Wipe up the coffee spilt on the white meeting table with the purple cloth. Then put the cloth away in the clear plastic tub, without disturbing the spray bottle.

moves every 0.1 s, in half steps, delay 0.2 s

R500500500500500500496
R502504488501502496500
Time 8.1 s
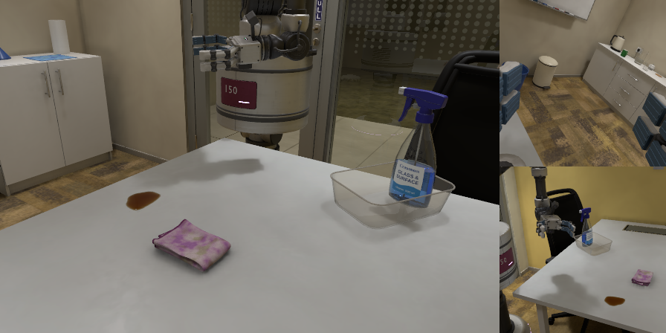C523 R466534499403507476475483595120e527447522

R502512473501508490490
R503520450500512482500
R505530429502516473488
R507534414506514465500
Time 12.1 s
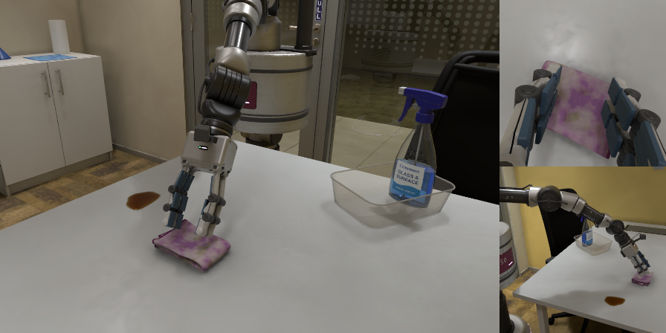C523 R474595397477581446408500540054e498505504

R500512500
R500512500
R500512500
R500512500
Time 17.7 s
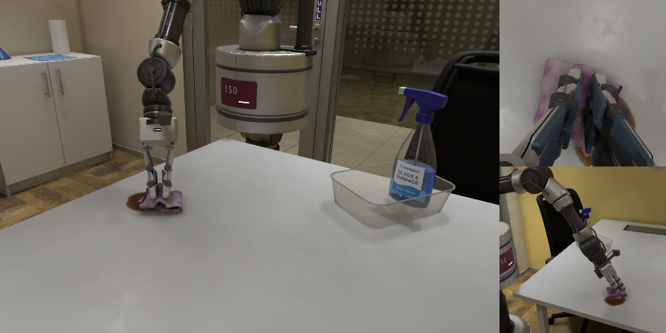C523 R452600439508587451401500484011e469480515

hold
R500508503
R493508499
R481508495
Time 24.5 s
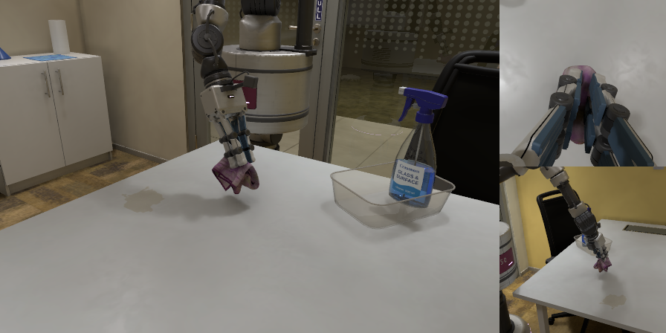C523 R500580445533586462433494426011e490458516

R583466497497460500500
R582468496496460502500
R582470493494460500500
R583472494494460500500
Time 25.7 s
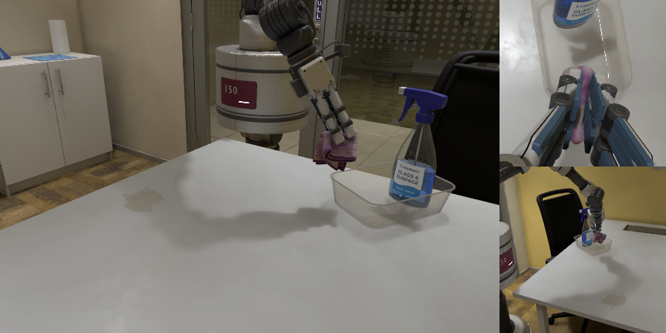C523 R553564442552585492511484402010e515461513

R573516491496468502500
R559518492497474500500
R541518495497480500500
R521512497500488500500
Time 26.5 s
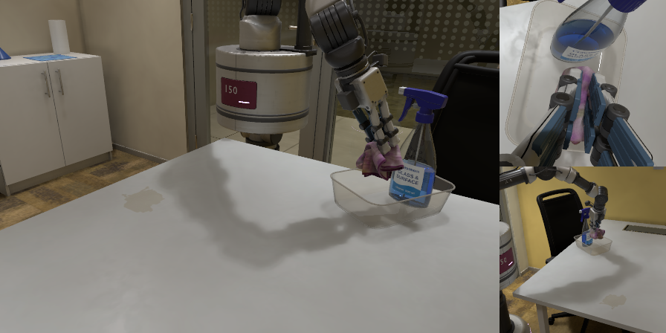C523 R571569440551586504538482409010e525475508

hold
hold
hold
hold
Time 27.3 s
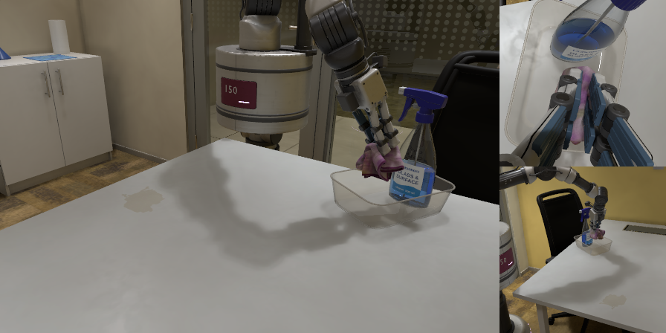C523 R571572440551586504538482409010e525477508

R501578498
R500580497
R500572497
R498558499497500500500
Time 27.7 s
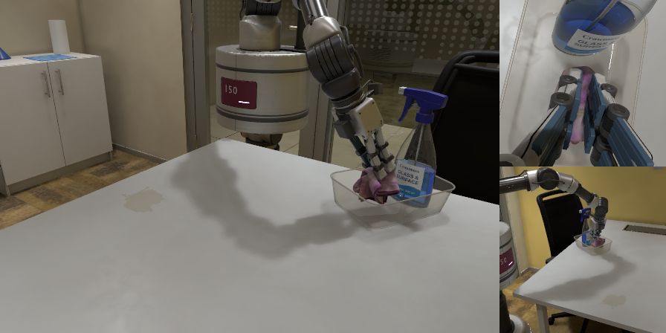C523 R571587439552586505539482410010e525490506

R498542499
R500528500
R500516500
hold
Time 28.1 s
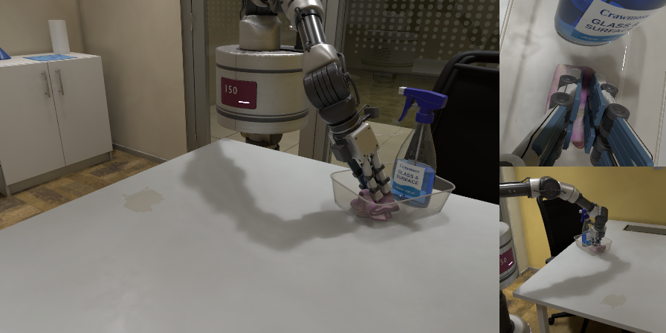C523 R571597439552586503538480410010e525498505

hold
hold
R500500500
hold
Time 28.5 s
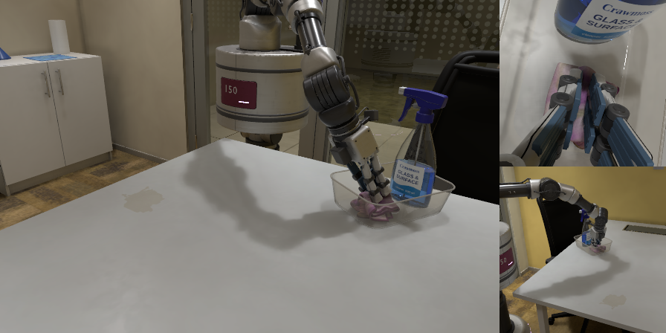C523 R571597439552586503538480410010e525499505

R500502500
hold
hold
hold
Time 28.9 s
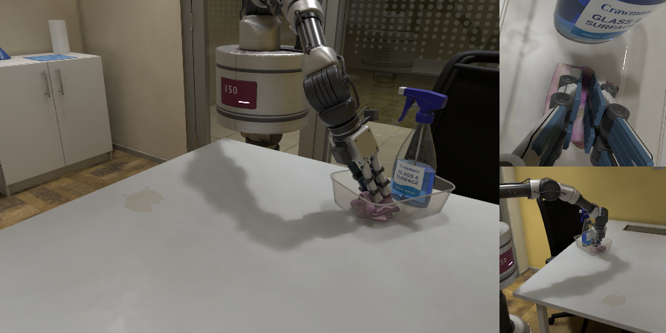C523 R571597438552586503538480410010e525499505

R500500500
hold
hold
hold
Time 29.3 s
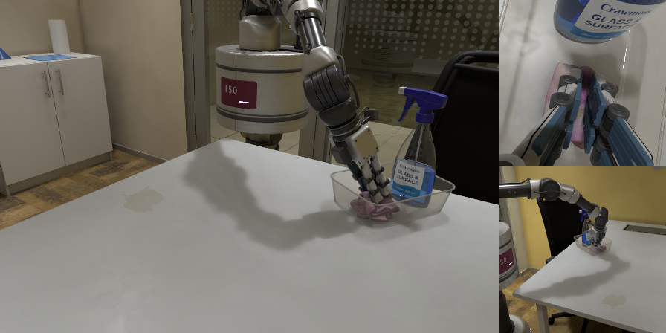C523 R571597438552586503538480410010e525499505

R500500500
hold
hold
hold
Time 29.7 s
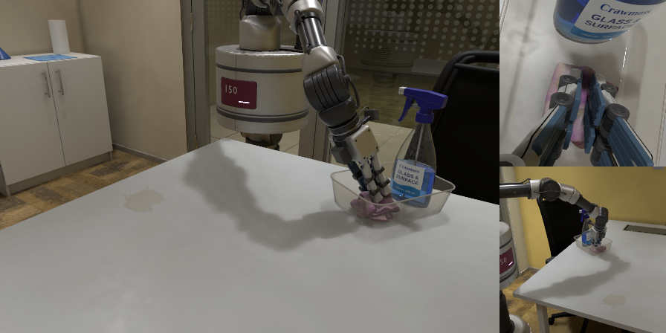C523 R571597438552586503538480410010e525499505

hold
R500502500500500500535
hold
R500500500
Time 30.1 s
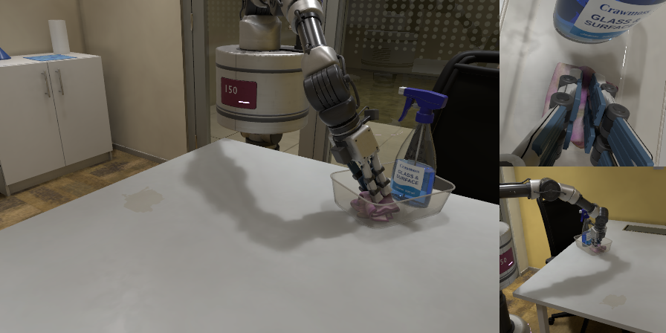C523 R571597438552586503538480410015e525499505

hold
hold
hold
hold
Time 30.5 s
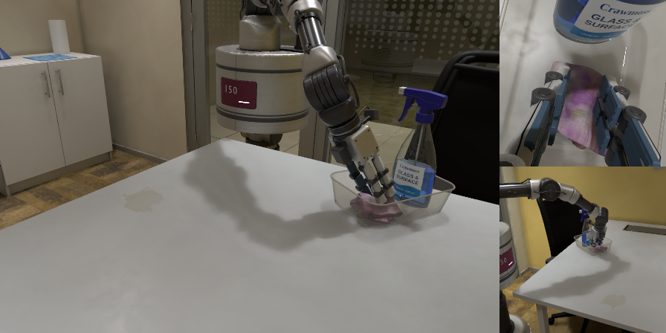C523 R571597438552586503538480410043e525499505

hold
R500492500
R500478503
R499456504500500500504
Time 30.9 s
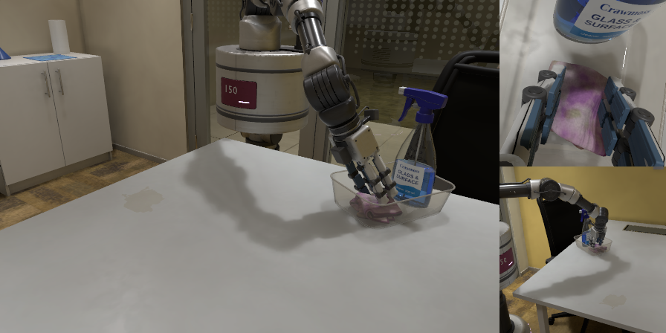C523 R571596438552586503538481410045e525498505

R497434503
R497418500500500500525
R497414500
R497416500500500500540
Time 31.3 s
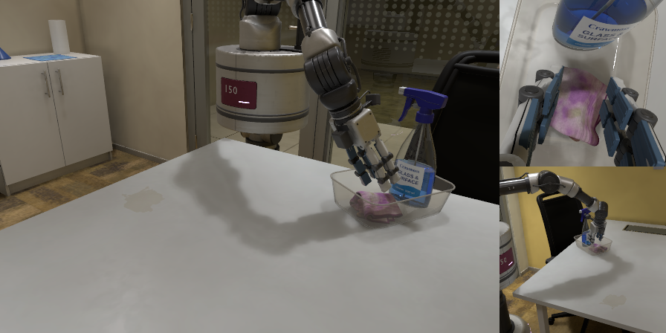C523 R570584439552586503538480410053e525486506

R497418500502500501540
R497430500502500501540
R500446500501500498540
R500464500501500498535
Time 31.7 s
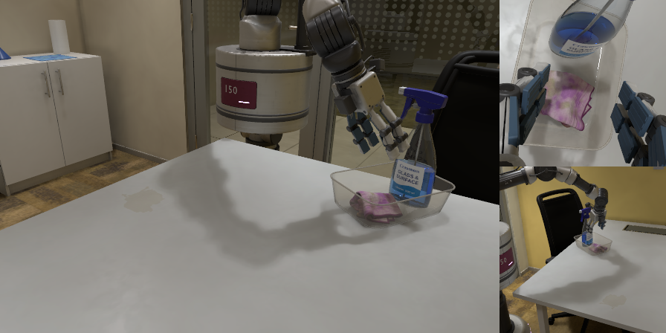C523 R570567439551586503538481409085e524474508

R500482500
hold
hold
hold
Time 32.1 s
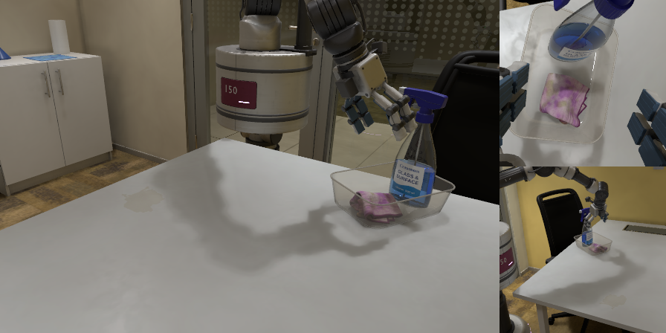C523 R570562439552586503538481409119e524471509

hold
hold
hold
hold
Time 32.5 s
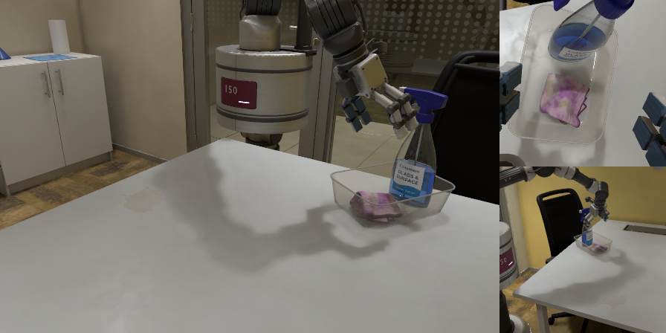C523 R570563439552586503538481409120e524471509

hold
hold
hold
hold
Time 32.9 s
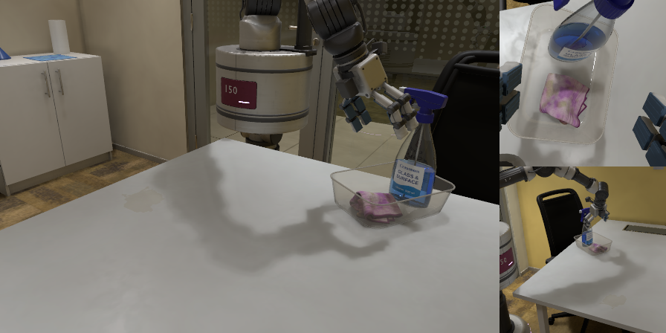C523 R570563439552586503538481409120e524472509

hold
hold
hold
hold
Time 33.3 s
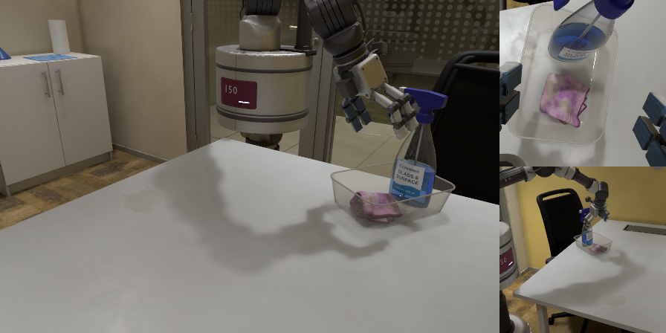C523 R570563439552586503538481409120e524472509

hold
hold
hold
hold
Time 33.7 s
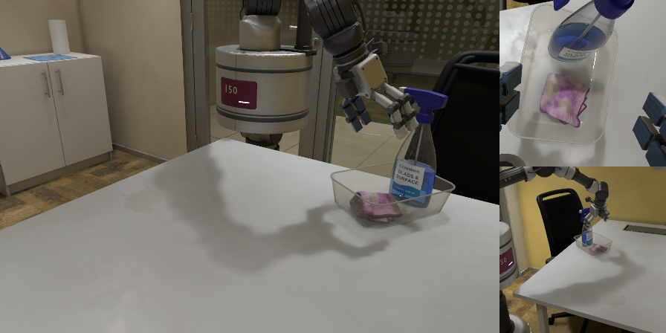C523 R570563439552586503538481409120e524472509

done
